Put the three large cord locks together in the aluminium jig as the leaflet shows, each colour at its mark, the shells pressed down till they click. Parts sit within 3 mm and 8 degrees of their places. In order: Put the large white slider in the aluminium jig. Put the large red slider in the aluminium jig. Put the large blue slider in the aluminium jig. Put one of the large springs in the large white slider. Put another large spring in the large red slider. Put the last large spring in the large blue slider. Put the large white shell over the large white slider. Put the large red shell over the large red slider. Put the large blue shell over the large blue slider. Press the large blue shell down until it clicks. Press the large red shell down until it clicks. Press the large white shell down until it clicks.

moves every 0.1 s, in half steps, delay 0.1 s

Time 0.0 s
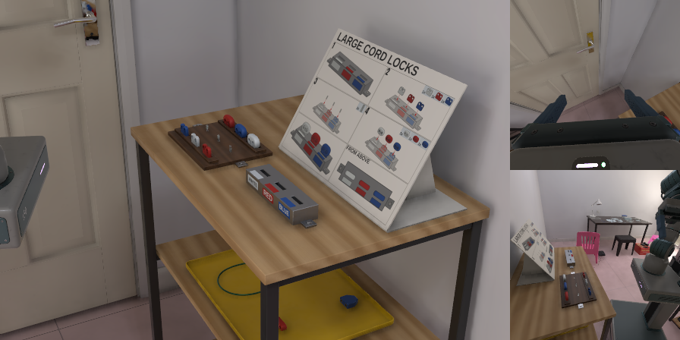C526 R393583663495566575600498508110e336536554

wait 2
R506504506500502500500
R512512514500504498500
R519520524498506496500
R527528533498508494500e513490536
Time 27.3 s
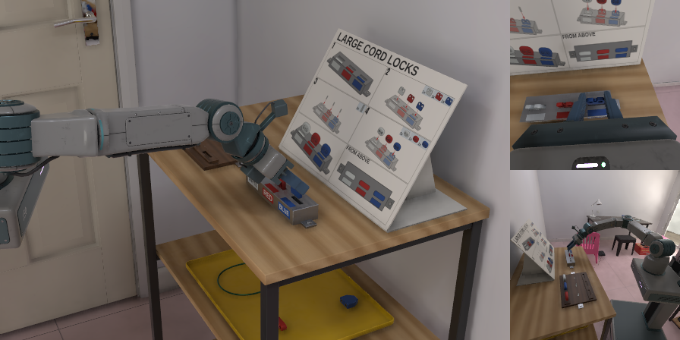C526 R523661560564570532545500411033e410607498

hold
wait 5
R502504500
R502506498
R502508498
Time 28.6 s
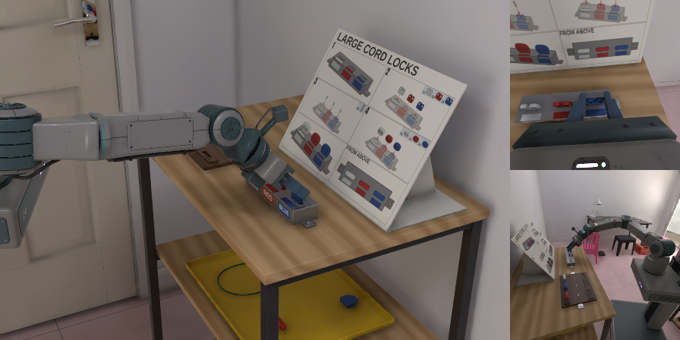C526 R524664560564570532545500411033e411608498

R500508500
R500508502
R500506500
R500504500
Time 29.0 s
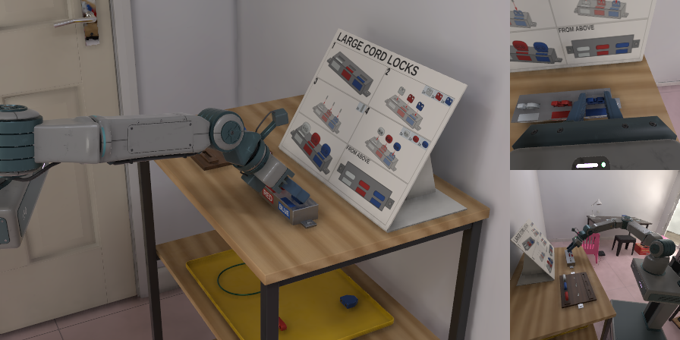C526 R524665560564570532545500411033e411609498

hold
hold
hold
R500498500500500500515
hold
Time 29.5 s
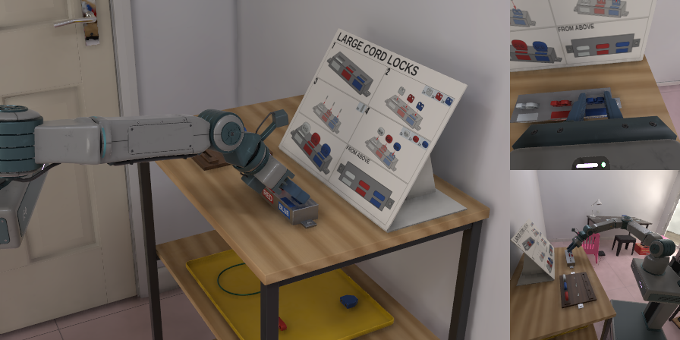C526 R524666560564570532545500411033e411609498

R500500500
hold
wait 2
R494484498
R486466500
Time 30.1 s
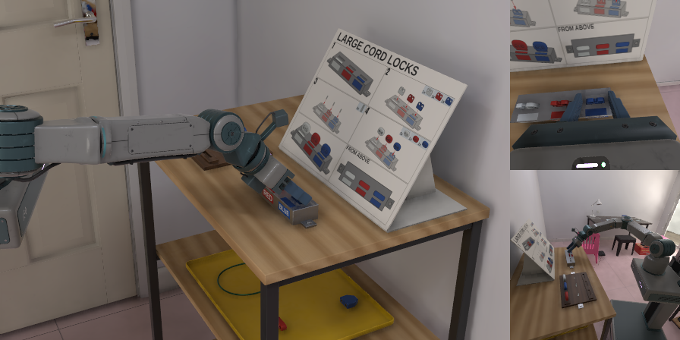C526 R524666560564570532545500411048e411609498

R472454515
R459456539500500500474e484464500
R450468565e492462506
R448484583e504464514
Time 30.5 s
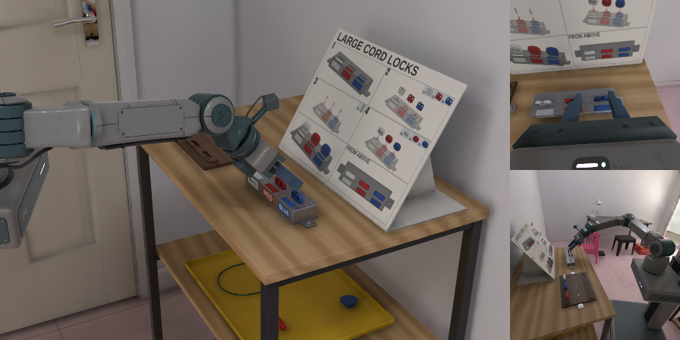C526 R518658563564570532545500411044e408603498

R448494595e514472518
R448500599500500500500e524484521
R446502599e529492523
R448502599e535496525
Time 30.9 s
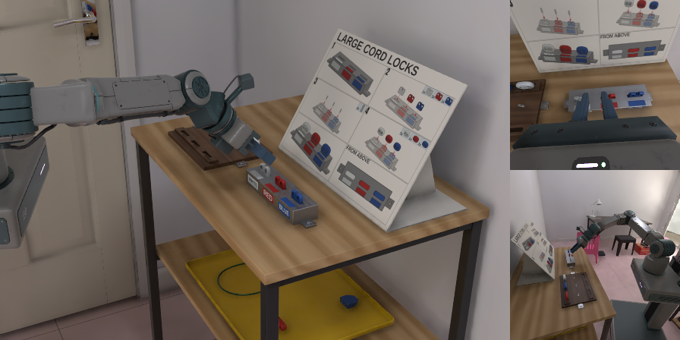C526 R507656582564570532545500411022e410597501

R448500599e541500531
R448500599500500498500e547502537
R448502599e551502541
R448502599e557500551
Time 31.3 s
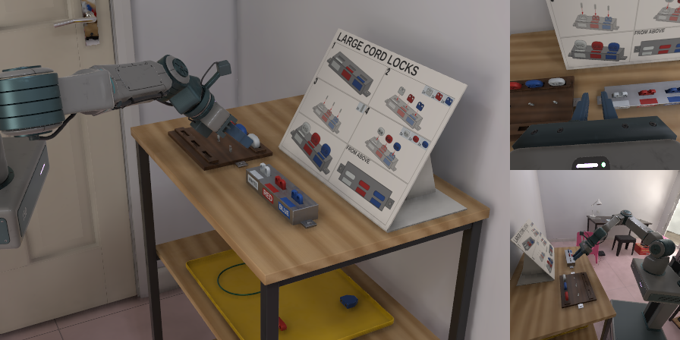C526 R496656603564570532545500411022e419597508

R448502599e559500559
R446502599e560500570
R446502599e560500578
R448502599
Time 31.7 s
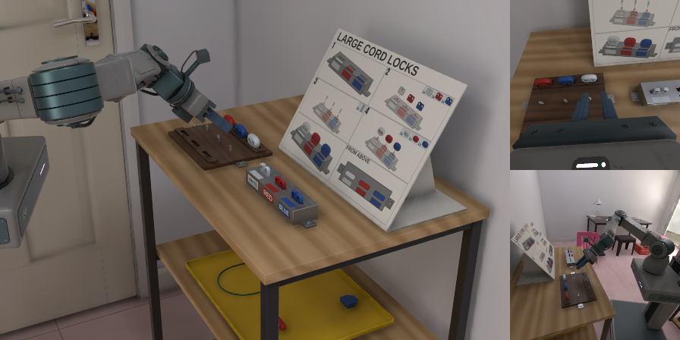C526 R485657624564570532545500411022e431597521

R448506597502498500500
R450510593
R458518577e542514585
R466524563e534520573
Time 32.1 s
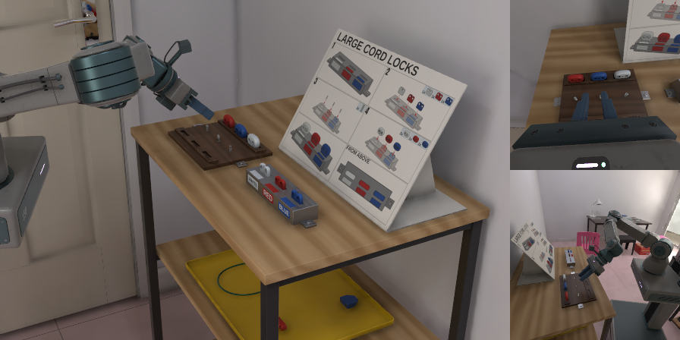C526 R473658644564570533546500411022e442597540

R479528539e523522549
R488528520
R496516506
hold
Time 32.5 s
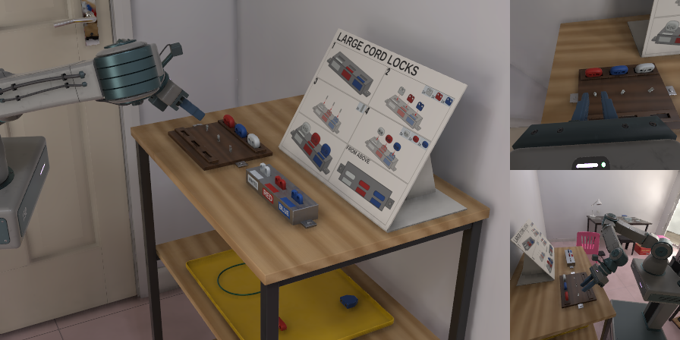C526 R469663654564570533545500411022e448601551

R500500500
hold
hold
R506506504
R514514506
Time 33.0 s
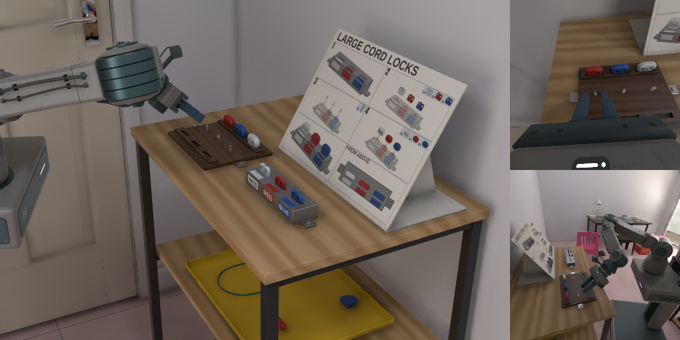C526 R468664654564570533546500411022e448601551

R520524510
R524526511500500502500
R522522511
R516514506
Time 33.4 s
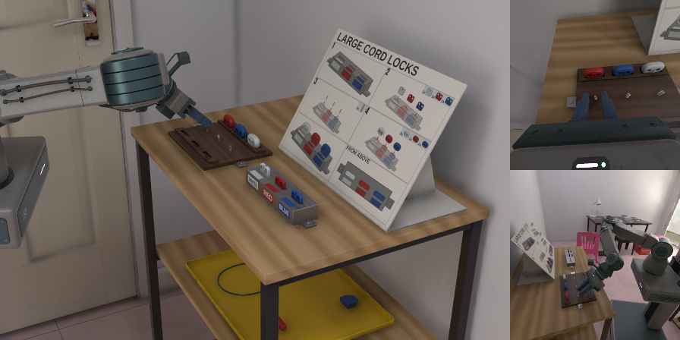C526 R473669656563570533546500411022e449604553

R506508504
hold
hold
R500500500500500500478
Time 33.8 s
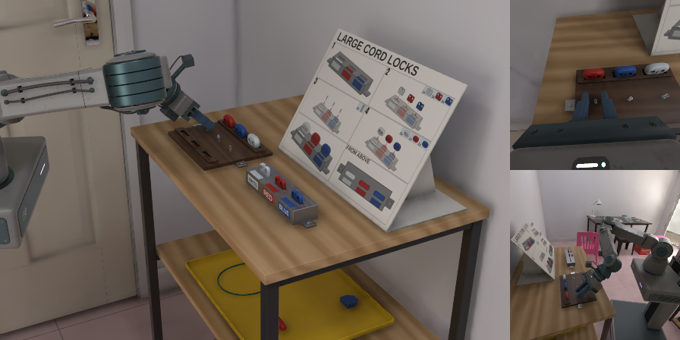C526 R474670657563570533546500411022e450606554

hold
hold
hold
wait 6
R500484500
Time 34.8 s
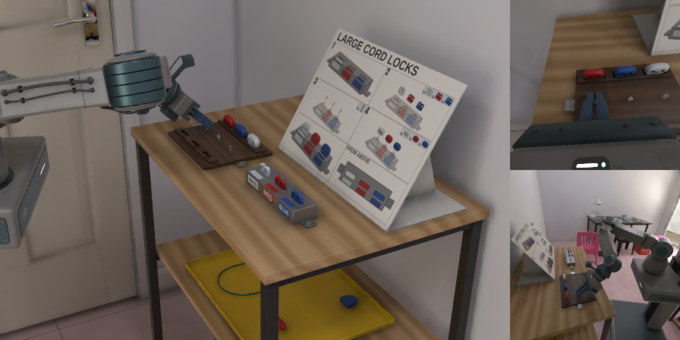C526 R474670657563570533546500411005e450606554

R500466498
R502448494e490472488
R506436484
R521434461
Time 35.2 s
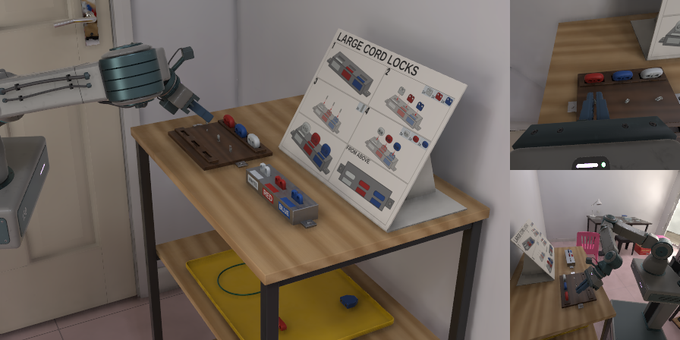C526 R474664656563570533546500411005e448602553

R532442437
R542462417e458484417
R548482407e454496411
R552494403500502500500e454506413
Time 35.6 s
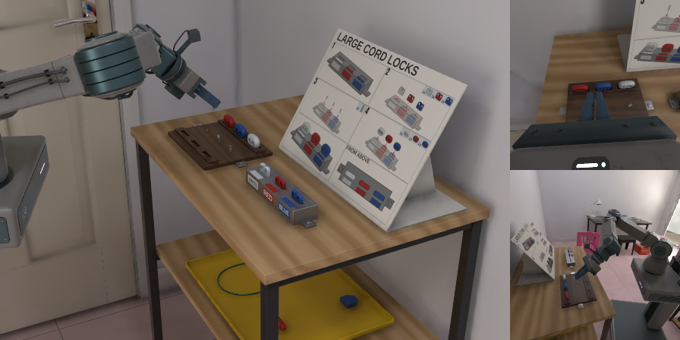C526 R480652645563570533546500411005e441594539

R550498401e452508419
R550502403e450508425
R550502403e450506435
R550500403498500500500e449506439
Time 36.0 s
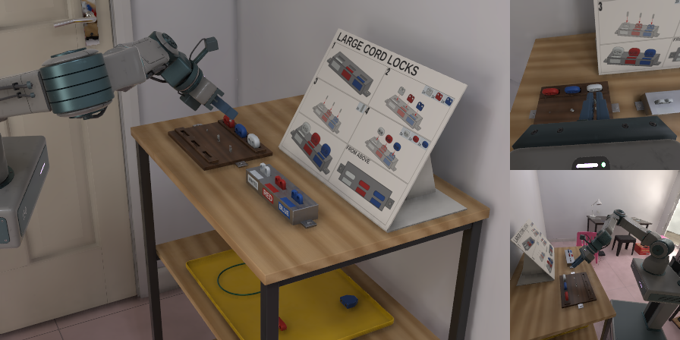C526 R491652624563570532545501411005e431596522

R550500403e451506445
R548502405e455508453
R546506409e461512459
R540514423
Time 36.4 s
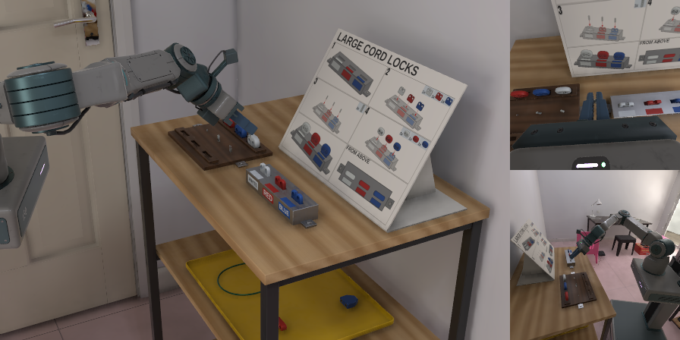C526 R502652604563570532545500411005e421597510

R532524439
R521528463
R510526480
R504516494
